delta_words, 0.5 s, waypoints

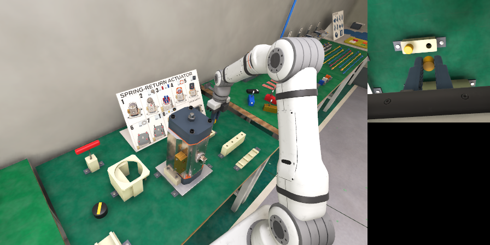R 201 606 748, 0 100 0, 73 0 68, 16. Base. Camera 1451, 5 65 76, 100 -8 0

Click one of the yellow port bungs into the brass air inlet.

R up 11 tipaway 0 close 16 B499500500
